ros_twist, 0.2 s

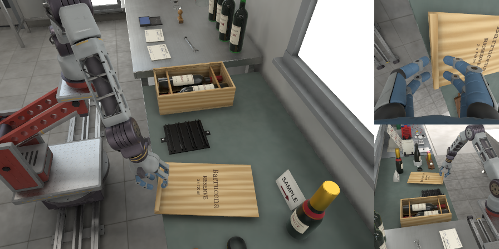R 534 -600 66, 28 -7 -96, 93 -23 29, 28, tips 18 -22 147, 18 22 147, -18 21 147, -18 -22 146. Base. Camera 532 -1069 835, 15 67 -73, 98 -21 1

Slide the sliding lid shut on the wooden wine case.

twist: {linear: {x: 0.001, y: 0.005, z: -0.043}, angular: {x: 0.00, y: 0.00, z: 0.00}}
gripper: {position: 0.028}
thumb: {thumb_x: 0.000, thumb_y: 0.000, thumb_z: 0.000}
index: {index_x: 0.000, index_y: 0.000, index_z: 0.000}
middle: {middle_x: 0.000, middle_y: 0.000, middle_z: 0.000}
ring: {ring_x: 0.000, ring_y: 0.000, ring_z: 0.000}
cmd_vel: {linear: {x: 0.000, y: 0.000}, angular: {z: 0.00}}
